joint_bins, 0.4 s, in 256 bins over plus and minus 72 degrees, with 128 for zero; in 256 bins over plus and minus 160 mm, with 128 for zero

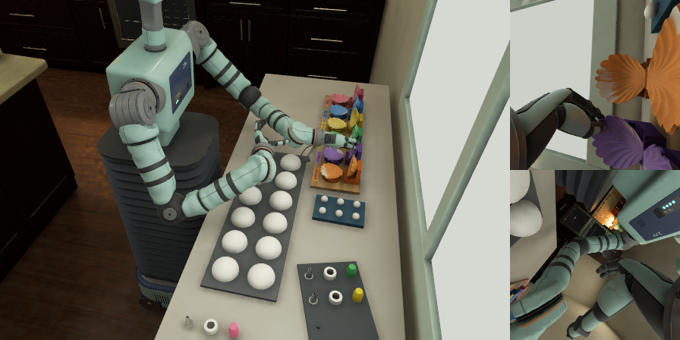R joints 19 19 -11 109 132 -84 -114, 403 -29 1054, 53 84 -9, -82 53 22, 81, tips 12 -13 102, 18 92 102, 3 92 103. L joints 46 8 -41 69 -32 -62 59, 663 58 963, 73 46 -50, -68 46 -57, 1, tips 13 -32 105, 19 -45 106, 3 -46 105. Torso joints 301. Base. Camera 560 -1071 1811, -16 73 -66, 98 21 -1

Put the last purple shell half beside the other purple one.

128 128 128 128 128 128 128 255 128 128 128 128 128 128 128 128 128 128 128 128 128 128 128 128 25 128 132 128 128 124 129 128 124 129 128 128 128 128
